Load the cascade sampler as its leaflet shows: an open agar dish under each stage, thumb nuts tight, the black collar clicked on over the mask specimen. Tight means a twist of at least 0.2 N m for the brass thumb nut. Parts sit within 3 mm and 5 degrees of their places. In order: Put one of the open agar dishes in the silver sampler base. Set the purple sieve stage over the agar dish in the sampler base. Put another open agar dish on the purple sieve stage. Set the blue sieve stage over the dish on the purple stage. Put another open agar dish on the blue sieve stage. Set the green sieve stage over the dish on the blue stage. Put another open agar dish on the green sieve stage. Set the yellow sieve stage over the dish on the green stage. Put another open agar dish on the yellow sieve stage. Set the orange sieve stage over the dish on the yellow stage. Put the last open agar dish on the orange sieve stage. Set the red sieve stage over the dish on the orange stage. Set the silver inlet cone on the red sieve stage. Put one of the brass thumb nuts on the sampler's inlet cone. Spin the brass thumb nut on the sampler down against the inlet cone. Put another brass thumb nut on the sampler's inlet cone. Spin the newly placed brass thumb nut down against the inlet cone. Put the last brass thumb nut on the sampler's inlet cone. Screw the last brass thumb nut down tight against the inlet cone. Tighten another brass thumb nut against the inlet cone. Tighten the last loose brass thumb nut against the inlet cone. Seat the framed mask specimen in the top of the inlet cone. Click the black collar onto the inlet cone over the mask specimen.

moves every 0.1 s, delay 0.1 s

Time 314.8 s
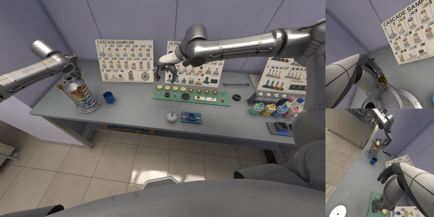C554 R504603367500600500407500537057t513514634i525588636m507588635r489544571e610539326 L372620397500600500538500408012t516465634i525433635m506441632r489454560e365562285

L503497501500492500500t500501500i500499500m500499500
L503497501500487500500e508500510
L503496500500483500500i500499500m500499500
L504494500501482500500t500499499i500499500m500499500
L504492500501483500500t500500499i500497500m500497500
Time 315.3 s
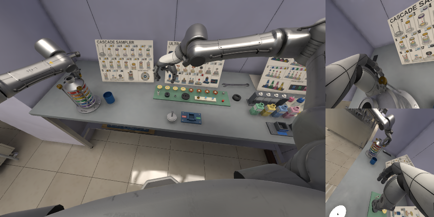C554 R504603367500600500407500537057t513514634i525588636m507588635r489544571e610539326 L372620397500600500554500416018t515469635i525432635m506439633r489454560e367562287

L502485500500489500500t499504499i500494500m500492500r500501503
L502477500m501489501r500502506
L501468499500500501500i500497500r500503507
L501462498500503501500t500500501i501500500m501496501r500501506
L502465499500509500500t500499500i500501500m500499501r500501505e498482502
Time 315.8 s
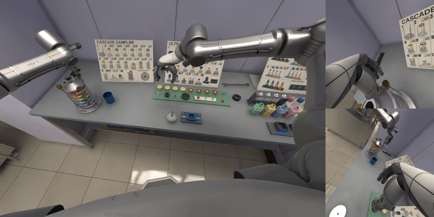C554 R504603366500600500407500537057t513514634i525588636m507588635r489544571e609539325 L373613398500600500567500426030t515473634i525426635m506428634r489455565e369560290

L504472502500514500500t500499500m500500501r500500503e498483500
L505477503500517500500r500500502
L506478503500517500500
L506478503500517500500
L506477503500518500500
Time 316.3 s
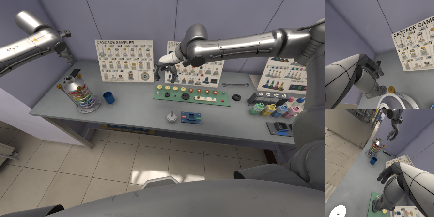C554 R504603366500600500407500537057t513514634i525588636m507588635r489544571e609539325 L374597399500600500549500413030t515473634i525427635m506426635r489457571e366551288

L506477503500517499500
L507478503500517499500
L506481503500515500500
L505485502500511500500
L504491500500506500500
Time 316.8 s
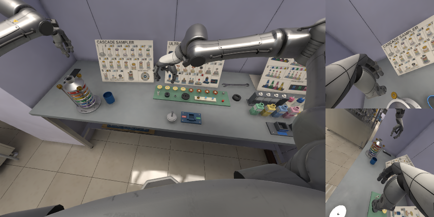C554 R504603366500600500407500537057t513514634i525588636m507588635r489544571e610539325 L377585401500600500517500401030t515473634i525427635m506426635r489456571e367546289

hold
hold
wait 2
L500499499
L500499500
hold
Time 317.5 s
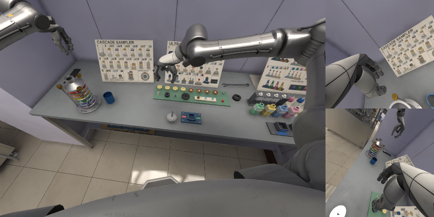C554 R504603366500600500407500537057t513514634i525588636m507588635r489544571e610539325 L378584402500600500512500401030t515473634i525427635m506426635r489456571e367545289

L501499499
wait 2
B502501500
B507505501
B515511503
B523517505
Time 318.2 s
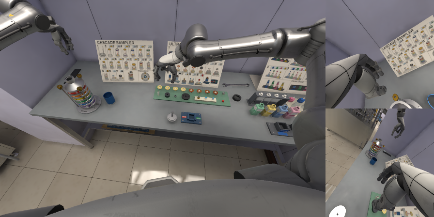C554 R504603367500600500407500537057t513514634i525588636m507588635r489544571e609539326 L378583402499600500512500401030t515473634i525427635m506426635r489456571e366545290

B530522507
B536526508
B541529509
B544532509
B547534510
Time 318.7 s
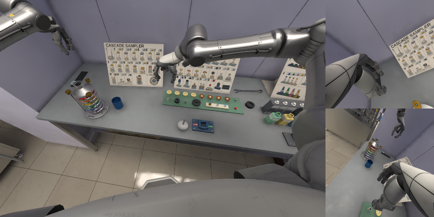C554 R504604367500600500407500537057t513514634i525588636m507588635r489544571e609539326 L378584402500600500512500401030t515473634i525427635m506426635r489456571e367545290

B548535510
B548535510
B547534510
B544532510
B539528509
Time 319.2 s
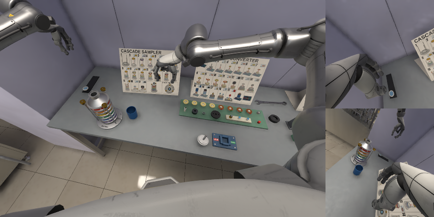C554 R504604366500600500407500537057t513514634i525588636m507588635r489544571e610539325 L378584402500600500512500401030t515473634i525427635m506426635r489456571e367545289

B533524507
B527520506
B520514504
B512508502
hold
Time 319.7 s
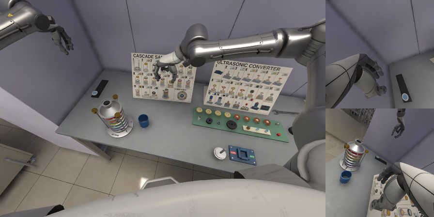C554 R505603366500600500407500537057t513514634i525588636m507588635r489544571e610539325 L378584402500600500512500401030t515473634i525427635m506426635r489456571e367545289

hold
hold
hold
hold
hold
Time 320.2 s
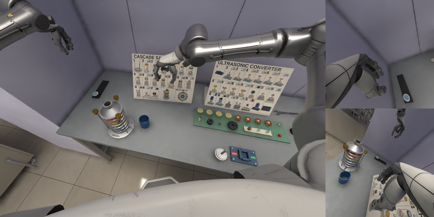C554 R504603366500600500407500537057t513514634i525588636m507588635r489544571e609539326 L378583402500600500512500401030t515473634i525427635m506426635r489456571e366545290

hold
hold
R492498496t500501500i500499500m500499500
R480497494500499500500t501504500i500496500m500496500
R466495492500498500500t501508500i500492500m500492500
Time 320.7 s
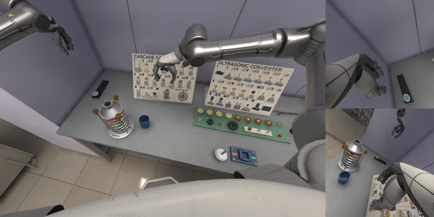C554 R504603366500600500407500537057t513514634i525588636m507588635r489544571e609540326 L378584402500600500512500401030t515473634i525427635m506426635r489456571e367545289

R456494490500498500500t502510500i500494500m500495500
R451493488500497500500t501504500i500495500m500495500
R452493487t500503500i500496500m500496500e457502518
R452493487501498500500i500498500m500498500e456500516
R452493487501497501500t501513498i499493499m500493498r500500498e454501514
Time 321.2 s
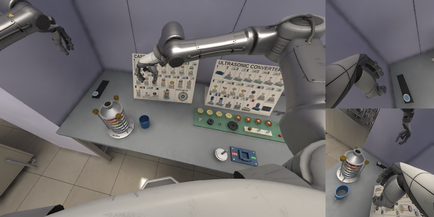C554 R481601361500600499406501533040t514523634i525579636m507579635r489544571e591541335 L378584402500600500512500401030t515473634i525427635m506426635r489456571e367545289

R452493488501497501500t500501500i500499500m500499500r500500501e456500511
R452492488500498501500t500506499i500495499m500496499r500500499
R452494488500498500500t499495501i501502500m500502501r500500501
R453495488501497501500
R460509489501497501500
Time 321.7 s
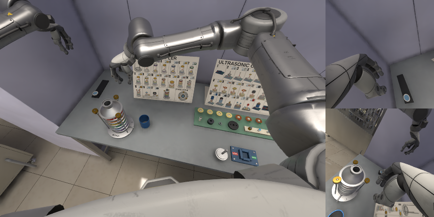C554 R454597356501600499404501529029t515529633i525574635m507574635r489544571e566539341 L378583402500600500512500401030t515473634i525427635m506426635r489456571e367545289

R469523491
R483536495500499501500t500499500
R495541498
R502536500e497523499
R503525498e498516499
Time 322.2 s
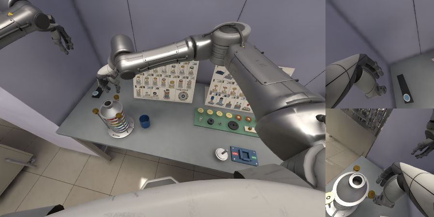C554 R440610353501600499403501526035t514525634i526576635m507576635r489544571e553550342 L378583402500600500512500401030t515473634i525427635m506426635r489456571e368545289

R502512498e498511499
L501499498
hold
R502500499
Rt500501500i500499500m500498500
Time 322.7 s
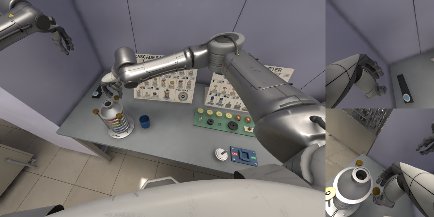C554 R440618352500600500403500526035t514525634i526576635m507576635r489544571e552555341 L378584402500600500512500401030t515473634i525427635m506426635r489456571e367545289

R502502499501500500500t501505500i500496500m500495500
R502504499t501508500i500492500m500491500
R502505498t502510500i500490500m500490500
R502504499t502510500i500490500m500495500
R501502499t500498500i500496500m500495500
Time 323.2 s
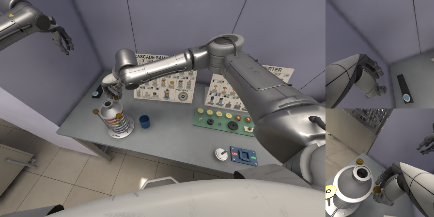C554 R440619352500600500403500526021t515531634i526569635m507568636r489544571e553556341 L378584402500600500512500401030t515473634i525427635m506426635r489456571e367545289

Rt501507498i499497499m500495498
Rt502524491i497490496m499488495r500500497
Rt505539483i497483493m499483491
Rt506543479i497481492m499482490r500500497
Rt505542480i497480492m499481490r500500497
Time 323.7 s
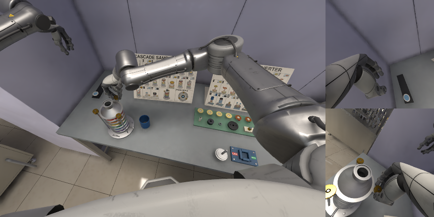C554 R440620353500600500403500526016t516533634i526565635m507564635r489544569e553557341 L378584402500600500512500401030t515473634i525427635m506426635r489456571e367545289

Rt505541480r500500497
Rt505541480r500500497
Rt505541480i495481492r500501497
Rt505540481i495482493r500501497
Rt505539482m495482491r500501497
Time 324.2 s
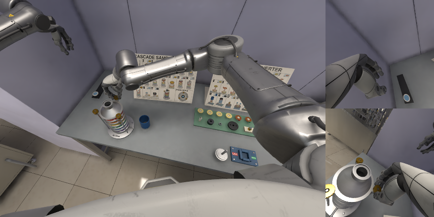C554 R440620353500600501403500526015t516533634i527565635m511564635r489544564e553557341 L378584402500600500512500401030t515473634i525427635m506426635r489456571e367545289

Rt505538483i496483493
Rt505537483m495483492r500501498
R501499497500500500500t505537483
R501499497500502500500t506537483r500502499
R501499498500504500500t506538483
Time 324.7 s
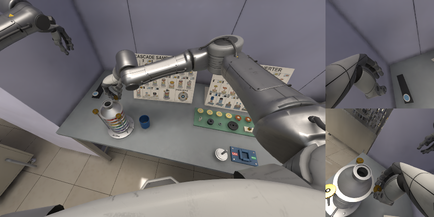C554 R440620353500600501403500526015t516534634i526565635m507564635r489546561e553557341 L378584402500600500512500401030t515473634i525427635m506426635r489456571e367545289

R501499498500509501500t506538482i496482492
R501499498500515501500t506539482
R500499497500523500500t506538482
R500499497500529500500t506540481i497480492m500483491
R499499496500532500500t506540481m500487494e483515496
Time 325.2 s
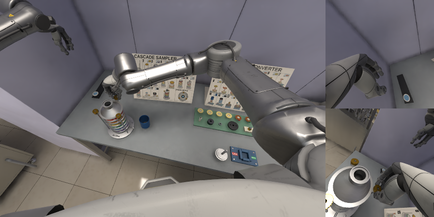C554 R440620353500600501411500546013t516534634i526566635m506561634r489547560e552561340 L378584402500600500512500401030t515473634i525427635m506426635r489456571e367545289

R498499495500533500500t505539481i496478491m500489494e479511496
R497499494500533500500t505537482i494479491m499490495e475510495
R497499496500532500500t505535484i494481492m499489495e473509494
R498499497500526500500t505534485i494482493m499487494
R499500498501519500500t505534485
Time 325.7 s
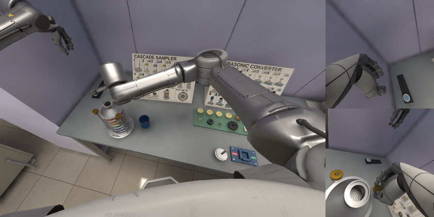C554 R440620353500600500446500584014t516535634i529566635m507563634r489547560e543567338 L378584402500600500512500401030t515473634i525427635m506426635r489456571e367545289

R499500498501511500500t505534485m499485493
Rt505535485i495483493m499485493
Rt505534485
Rt505534485i495482493m500488494
R498499498499500500500t503526490i496486495m500491496
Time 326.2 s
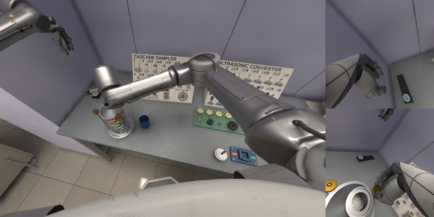C554 R440620353500600501467499594013t516534634i527566635m506562634r489547560e538569337 L378584402500600500512500401030t515473634i525427635m506426635r489456571e367545289

R498499498499497500500t501509498i499495499m500497499
R499499498500492500500t500499500i501500500m500501500
R499498498500487500500i501501500
R499497497500483501500
R500496498500482501500t500500499i500501499m500500499
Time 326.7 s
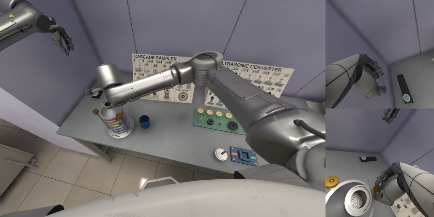C554 R440620353501600500457500590018t515532634i527567636m506564635r489547560e541568338 L378584402500600500512500401030t515473634i525427635m506426635r489456571e367545289

R501495498500482501500t500499499i500503499m500502499e513491504
R501496498500481501500t499495499i500506500m500507499r500499503
R501498498500481500500t499495500i499506501m501509500r500497506
R501498500500483500500t499497501i499503501m501509501r500497507
R501498500499484501500t500500501i499501500m501503501r500498507
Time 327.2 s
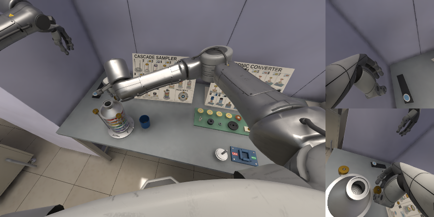C554 R440619352501600501429500570029t515527633i527573635m506572634r489546563e548564340 L378584402500600500512500401030t515473634i525427635m506426635r489456571e367545289

R502499499499480501500i499500500m500499501
R502499499500476501500m500498500r500500503
R501499499500479500500
R501499500500484500500r500500501
R501499499500491500500
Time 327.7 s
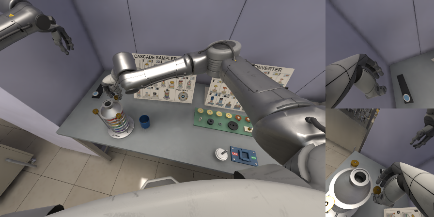C554 R440619352500600501409500542031t515527634i526574635m507574635r489544570e552559341 L378584402500600500512500401030t515473634i525427635m506426635r489456571e367545289

hold
R502499499
hold
Rt500502500i500498500m500499500
R501502499499500501500t501505500i500494500m500495500e498499500
R501504500t501508500i500491500m500492500e498500500
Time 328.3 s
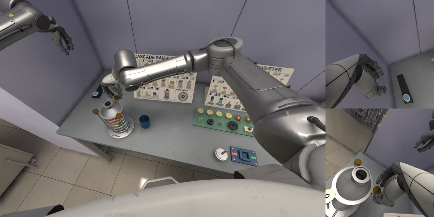C554 R440619352500600501405500532030t515528634i526573636m507574635r489544571e553558341 L378584402500600500512500401030t515473634i525427635m506426635r489456571e367545289

R501502500499500500500t502510500i500494500m500490500e497501500
Rt500499500i500494500m500495500
Rt500503499i500498499m500500499
Rt502519494i498491497m500494496r500500499
Rt504535486i497485494m499487493r500500497
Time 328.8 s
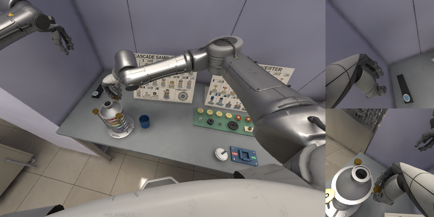C554 R440619353500600499405500532019t515530635i526566636m507566636r489544571e552557341 L378583402500600500512500401030t515473634i525427635m506426635r489456571e367545289

Rt506544478i496479491m499482491
Rt506543479r500500497
Rt505542480i496478491r500500497
R500499498t505541480r500500497
Rt505542480r500500497
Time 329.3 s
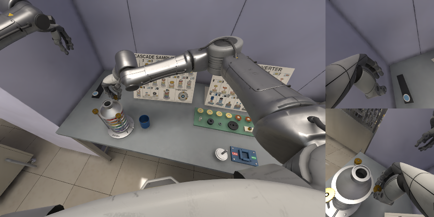C554 R440620353500600499405500532015t516534634i525566635m508564634r489544567e552557341 L378583402500600500512500401030t515473634i525427635m506426635r489456571e367545289

Rt505541480i498479491r500501497
Rt505540480m498484492r500501497
Rt505540482m498484493r500501497
R500499498500501500500t504539482i496480492
R500499498500503500500t504538482m499485493r500501498
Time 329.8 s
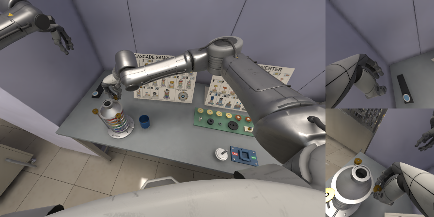C554 R440620353500600499405500532015t516534634i526565635m507564634r489545562e552557341 L378583402500600500512500401030t515473634i525427635m506426635r489456571e367545289

R500499498500505501500t504537483i497481492r499502499
R500499498500508501500t504537483m499486493
R500499498500513500500t504536484i497482493
R500499498500521500500t504536484i496483493
R500499497500527500500t504535485
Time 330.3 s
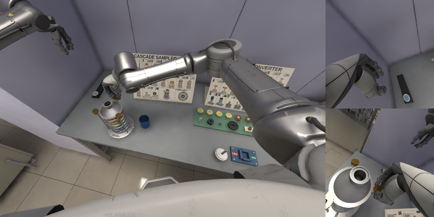C554 R440620353500600499410500543015t516533634i527565635m507564634r488547560e552560340 L378583402500600500512500401030t515473634i525427635m506426635r489456571e367545289

R500499498501530500500t504535485
R500499498501531500500t504536485
R501499499500531500500t504537483m499483492e477509495
R501499500500529500500t504538483
R501499500501524500500t504537483m499481491
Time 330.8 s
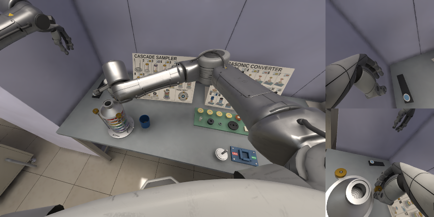C554 R440620352499600499443500582015t516534634i526563635m507566635r488547560e545567339 L378584402500600500512500401030t515473634i525427635m506426635r489456571e368545289

R501499501501518499500t504538483
R503499501501511499500t504537483m499479490
Rt504536484i497489496
Rt503535484
Rt503535484
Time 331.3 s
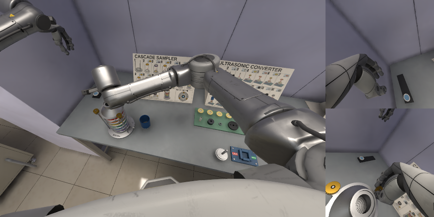C554 R440620352499600500467500594012t516535634i525560634m508568635r488547560e539570337 L379584402500600500512500401030t515473634i525427635m506426635r489456571e368545290

Rt502527490i498492497m498483493 L502500498t500502500i500498500m500498500
R504498502500496500500t500509498i499497499m499494498 L501510497500502500500t499505500i500494500m500494500
R504498502500492500500t500499500i500500499m500499500e507494503 L501523497500504500500t499508500i500491500m500491500
R504498501500487500500i500501500m501501500 L502538498500506500500t498510500i500490500m500490500
R504497501500483500500 L502549498500507500500t498511500i500489500m500490500
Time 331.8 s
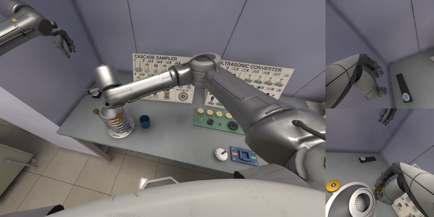C554 R440620352499600500462499592015t516533634i526561635m508568636r488547560e540569338 L378589402500600500509500400040t514477634i525421635m506421635r489456571e367548289

R504496501500481500500t500501500i499500500m500501500 L501554498500508500500t498511500i500489500m500489500
R503494501500482500500t500499499i499502499m500502499 L501555498501508500500t498511500i500489500m500489500
R502488501500489500500t499496499i499507499m499506499r500499503 L502556498501508500500e507528504
R502482499t499495499i499509499m499505499r501497506 L501554498500508500500e510526505
R502473499500499500500t499497500i500508501m499502500r501497507 L501554498500508500500e512525506
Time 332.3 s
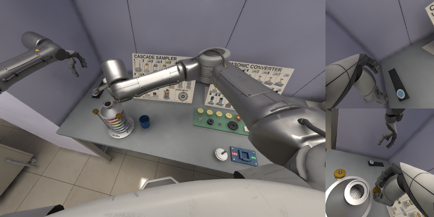C554 R440618353500600500437500578023t515530634i525567634m508572635r488546561e546565339 L378618401500600500495500400073t511493634i526404635m507404635r489456571e368562288

R501468499i500503501m499499500r500498507 L501554498501508500500
R501471499e497481502 L501554498501508500500
R501479499t500501500r500500503e499486501 L502552499501507500500
R501489499e499491501 L502542499501505501500
Re498499500 L502530498
